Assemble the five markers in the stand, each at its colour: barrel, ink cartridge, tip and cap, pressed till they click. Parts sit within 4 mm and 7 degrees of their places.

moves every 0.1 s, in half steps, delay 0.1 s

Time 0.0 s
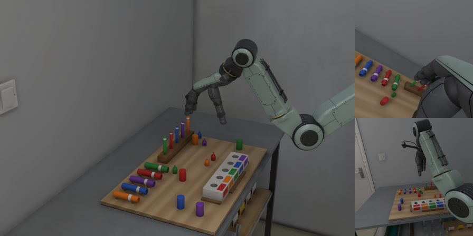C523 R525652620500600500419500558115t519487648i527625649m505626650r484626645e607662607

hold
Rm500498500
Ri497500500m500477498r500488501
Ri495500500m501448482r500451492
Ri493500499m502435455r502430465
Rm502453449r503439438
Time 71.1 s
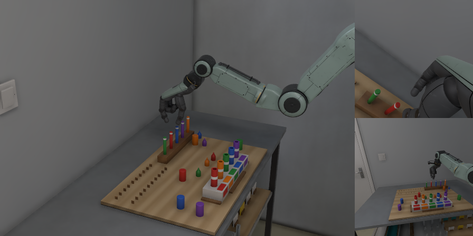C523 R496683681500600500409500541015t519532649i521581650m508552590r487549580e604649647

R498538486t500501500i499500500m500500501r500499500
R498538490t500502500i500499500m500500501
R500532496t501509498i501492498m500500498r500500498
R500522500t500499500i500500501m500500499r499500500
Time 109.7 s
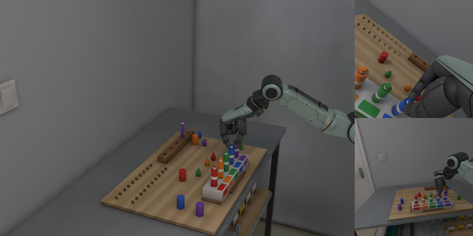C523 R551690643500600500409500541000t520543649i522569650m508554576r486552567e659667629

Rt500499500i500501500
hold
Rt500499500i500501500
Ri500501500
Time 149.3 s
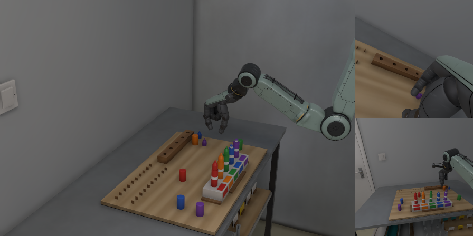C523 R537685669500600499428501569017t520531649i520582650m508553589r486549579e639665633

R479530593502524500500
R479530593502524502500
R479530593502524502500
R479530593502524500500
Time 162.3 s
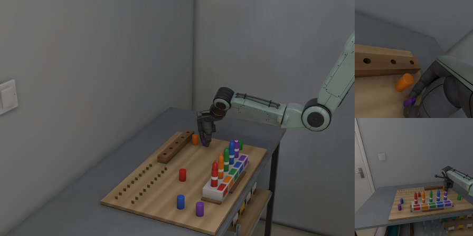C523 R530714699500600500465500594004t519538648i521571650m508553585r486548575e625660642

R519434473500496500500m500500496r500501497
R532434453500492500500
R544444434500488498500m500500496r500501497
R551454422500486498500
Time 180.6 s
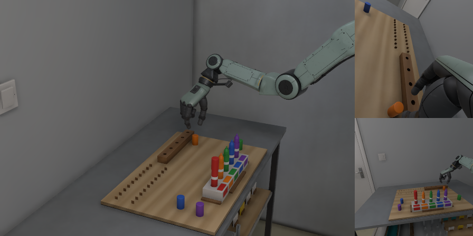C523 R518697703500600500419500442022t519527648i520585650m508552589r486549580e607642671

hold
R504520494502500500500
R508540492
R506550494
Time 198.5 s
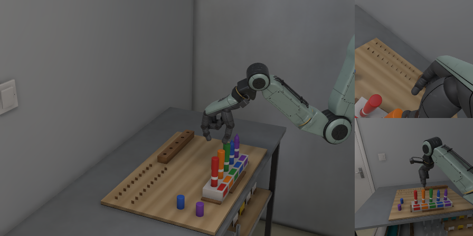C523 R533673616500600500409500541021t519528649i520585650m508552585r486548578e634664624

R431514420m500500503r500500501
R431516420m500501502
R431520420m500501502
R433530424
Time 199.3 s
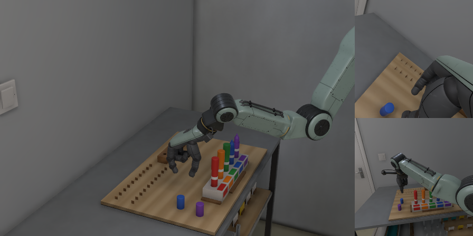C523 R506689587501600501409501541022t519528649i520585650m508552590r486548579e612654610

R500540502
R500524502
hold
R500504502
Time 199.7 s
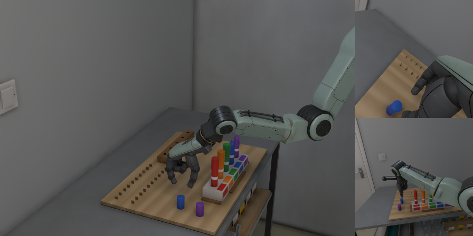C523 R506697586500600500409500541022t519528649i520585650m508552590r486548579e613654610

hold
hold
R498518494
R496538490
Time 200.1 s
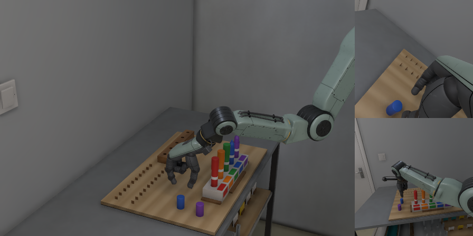C523 R506697586500600500409500541022t519528649i520585650m508552590r486548579e614654610

R498548490
R498550492
R500542498
R500528500
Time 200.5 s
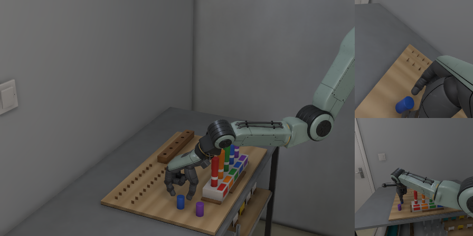C523 R505708584501600500409500541022t519528649i520585650m508552590r486548579e613654609

R502514500
hold
hold
hold
Rt500503500i500496500
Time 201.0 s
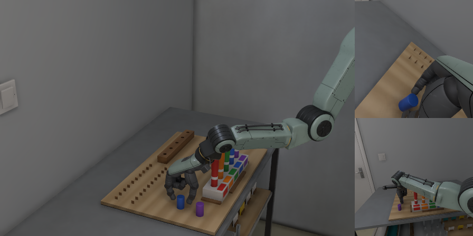C523 R505711584500600500409500541022t519528649i520585650m508552590r486548579e614654610

Rt500505500i500494500
Ri500494500
Rt500504500i501494500
Rt500504500i501494500
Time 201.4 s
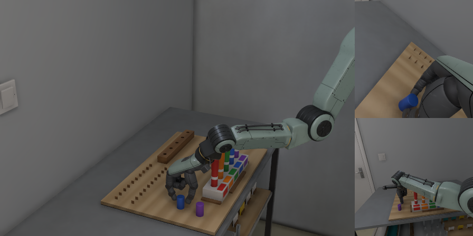C523 R505711584500600500409500541015t520532649i520580650m508552590r486548579e614654610

Rt500504500i501494500
Rt500504500i501494500
Rt500503499i500495498m500500499
Rt501508498i501491497m500500496r500501497
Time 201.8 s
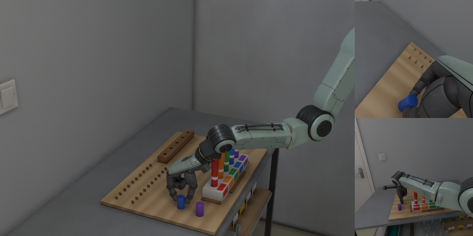C523 R505711584500600500409500541011t519534649i521575651m508552590r486548579e614654610

Rt501513496i501488495r500500496
R500490500m500500496
R500470500t501514497i502488497m500500496r500500497
R500448500t501513497m500500496r500500497
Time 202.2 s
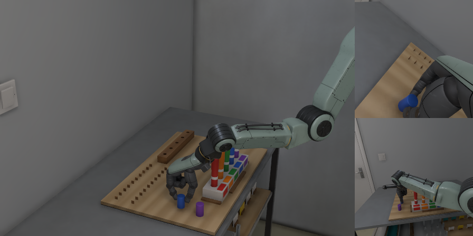C523 R505709584500600500409500541009t519535648i521574650m508553585r486548576e614654610

R500432500m500500496r500500497
R502422504i502487496m500500496r500501497
R504416508m500500496r500501497
R515420520
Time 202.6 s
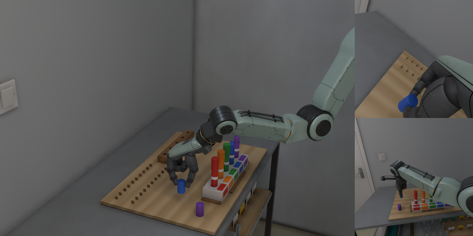C523 R506693585500600500409500541009t519535649i521574650m508553580r486549572e613654609

R527428537m500500497r500501497
R540442555
R550460568m500501498r500501498
R557474576
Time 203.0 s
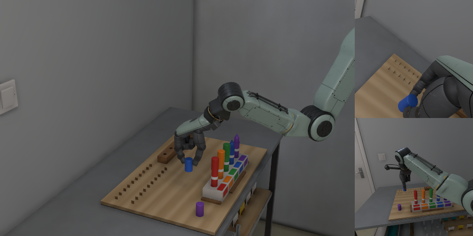C523 R513679594499600500409499541009t519535649i521574650m508553577r486550568e615656612

R561480580
R561482580
R559482580
R559482582
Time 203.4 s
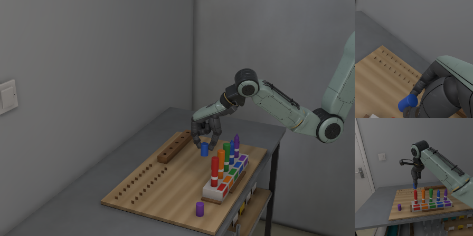C523 R526674611499600500409499541010t519535649i521574650m508554576r486551568e626661620

R561482582
R561482580
R559482580
R557486578
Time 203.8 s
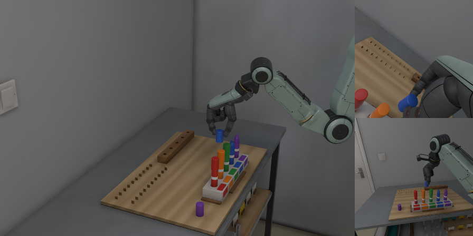C523 R540669628499600500409500541010t519535649i521574650m508554576r486551568e636664626

R555492574
R544508557
R525526531
R508530514
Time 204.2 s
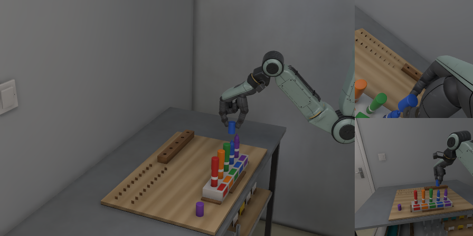C523 R551669642499600500409500541010t519535649i521574650m508554576r486551568e646666630

R502524504
R500514502
hold
R500500500
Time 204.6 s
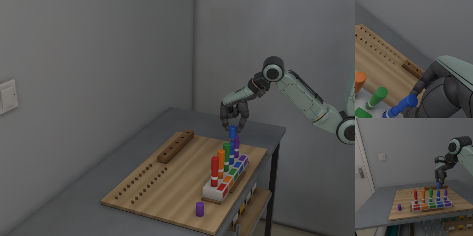C523 R551674643500600500409500541010t519535649i521574650m508554576r486551568e650667630

hold
hold
R498512500t503519494i503482494r500501500
R498524502t503522493i503478492
R500530502t504523493i504477492
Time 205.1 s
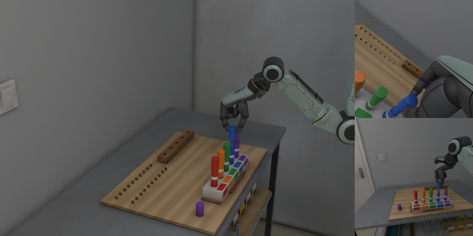C523 R551675643500600500409500541009t519536648i521574650m508554576r486551568e651667630

R500530502t503523493
R500532500
R502532500
R502526500
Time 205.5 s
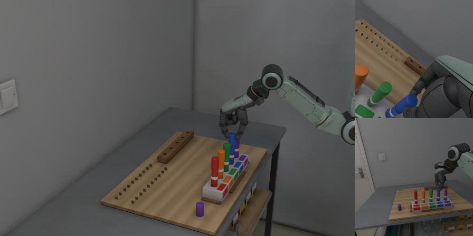C523 R551682643500600500409500541009t520536648i522574650m508554576r486552568e655667629

R500518500
R500514500
R500518500
R500518500
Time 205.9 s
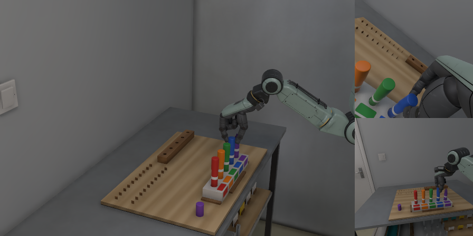C523 R551685643500600500409500541009t520536648i522574650m508554576r486552568e657667629

R502514500
R502508500
R502500500
R500494500
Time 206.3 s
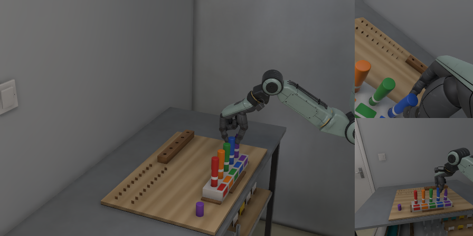C523 R551685643499600500409499541009t520536648i522574650m508554576r486552568e657667629

R500490500
hold
hold
R500498500
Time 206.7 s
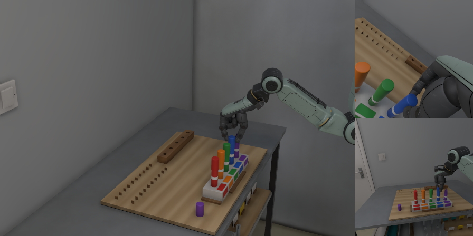C523 R551684643500600500409500541009t520536648i522574650m508554576r486552568e656667629

hold
hold
R500504500t503517495i501483494
R500508500t501506499i500494499
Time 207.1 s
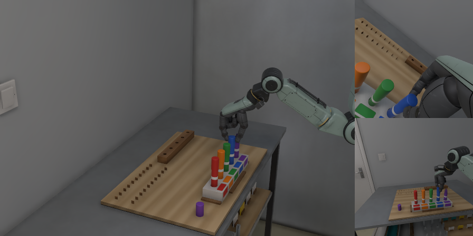C523 R551684643500600500409500541009t520536648i522574650m508554576r486552568e656667629

Rt500499500i501500500
Ri501501500
R500500500t500499500
R500498500i500501500
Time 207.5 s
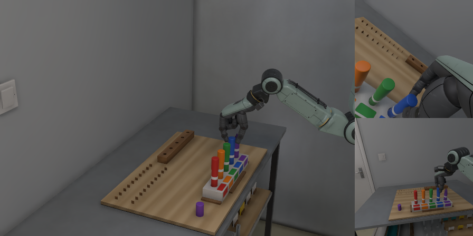C523 R551685643500600500409500541012t520534649i522576651m508554576r486552568e657667629

R500482500t500498500i500502500
R500462498t500494499i499508499m500499504r500499503
R496444486t499492499i498509499m500500507r500498507
R487440468t500495500i498506500m500500507r500497508
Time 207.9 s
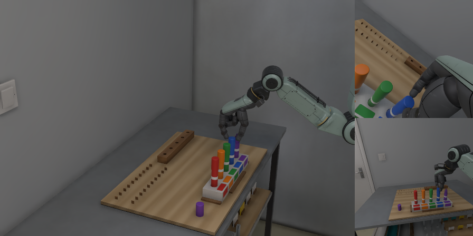C523 R551681643500600500409500541015t520532649i522579650m508554577r486551568e655667629

R474464441t500499500i499502500m500500507r500498507
R465490419m500499506r500499505
R463504409m500499505
R461508409m500500503r500500502
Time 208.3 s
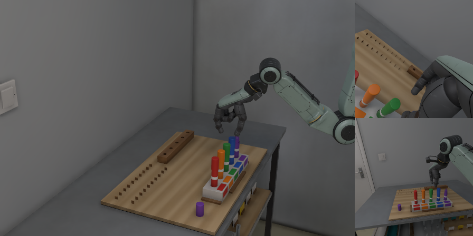C523 R546673631500600500409500541022t519527648i520585650m508553586r486548578e644666628

R461510409
R463510409
R463510409
R461508409
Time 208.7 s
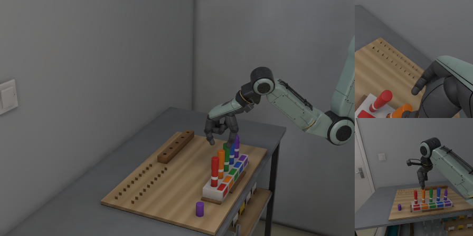C523 R537675611500600501409500541022t520528648i520585650m508553589r486548579e635664622

R461508409
R463510409
R465522413
R467536421
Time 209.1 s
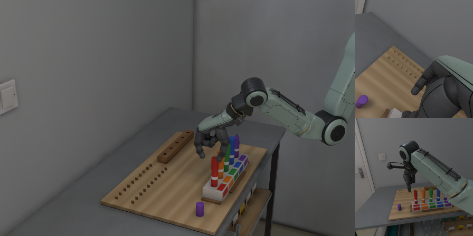C523 R528677591501600501409500541022t520528648i520585650m508553589r486548580e626660613

R474556441
R483570461
R493566482
R500550496
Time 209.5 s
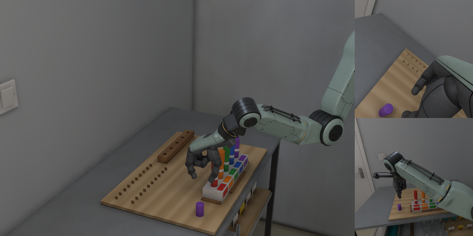C523 R522689577501600501409500541022t520528648i520585650m508553589r486548580e622658608

R500534502
R500518502
R500508502
hold
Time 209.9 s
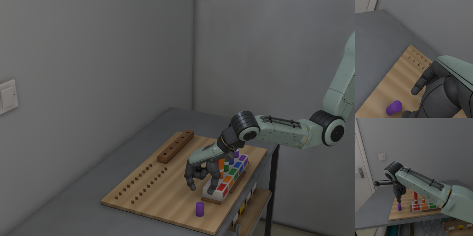C523 R521697576500600500409500541022t520528648i520585650m508553589r486548580e624658609

hold
hold
R498520496
R496540490
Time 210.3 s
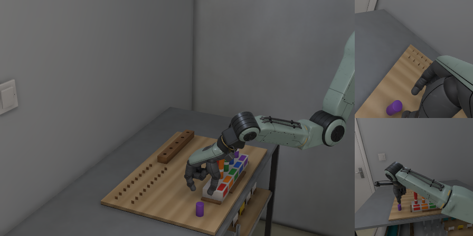C523 R521697576500600500409500541022t520528648i520585650m508553589r486548580e624659609

R496548490
R498548494
R500540498
R502528500
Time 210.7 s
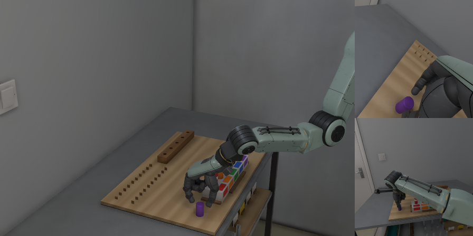C523 R520708574501600500409500541022t520528648i520585650m508553589r486548580e624659608

R500514500
R500504500
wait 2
Rt500502500i500497500
Rt500504500i500496500
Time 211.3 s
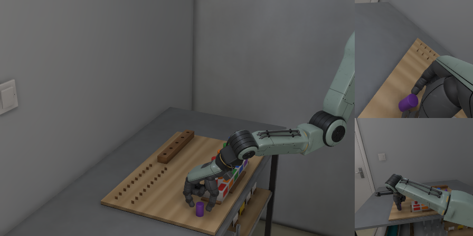C523 R520711574500600500409500541022t520528648i520585650m508553589r486548580e624659609

Ri500496500
Ri500495500
Rt500503500i501495500
hold
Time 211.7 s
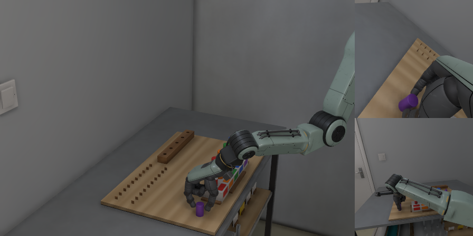C523 R520711574500600500409500541016t520531648i520580650m508553589r486548580e624659609

Ri501495500
Rt500503500i500496500
Ri500495500
Rt500502500i500498499
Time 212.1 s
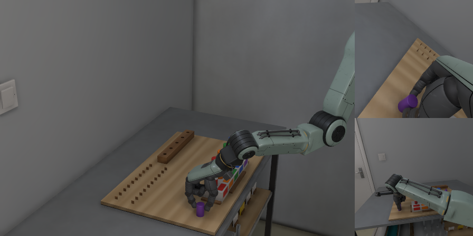C523 R520711574500600500409500541012t520533648i521575650m508553589r486548580e624659609

Rt500505499i501494498m500500498r500500498
Rt501510498i502491497m500500496r500500496
R500490500t501511497i501491497
R500470500t501512497i501490497m500500496r500500496
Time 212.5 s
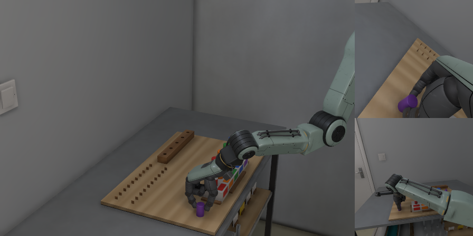C523 R521711574500600500409500541010t520534648i522574650m508553586r486548577e624659609

R500448500i501489497m500500496r500500497
R500430500m500500496r500500497
R500418500i502488497m500500496r500501497
R500416500t501512497m500500496r500501497
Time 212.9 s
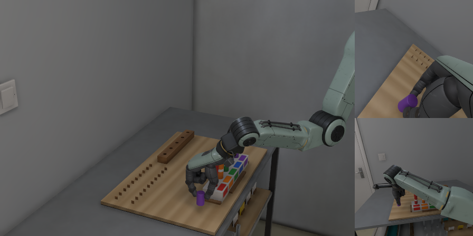C523 R521698574500600500409500541009t520535648i521574650m508553582r486548573e623658608

R502416504r500501497
R504416512m500500497r500501497
R511424530
R522436551m500501498r500501498
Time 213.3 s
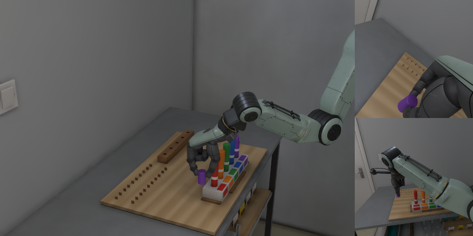C523 R521679576500600500409500541009t520535648i521574650m508553578r486550569e620657607

R531456573
R535476587
R539488593
R539492593
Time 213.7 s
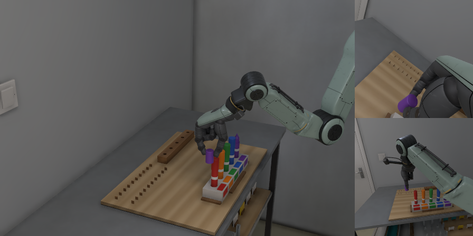C523 R529671593500600500409500541010t519535648i521574650m508554576r486551568e624659612

R539494593
R539496593
R539494593
R539494593
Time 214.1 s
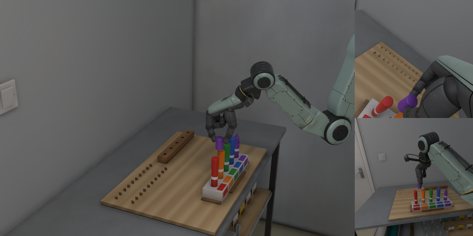C523 R538669613500600499409500541010t519535648i521574650m508554576r486551568e633663621

R539494593
R539494593
R539492593
R539492593
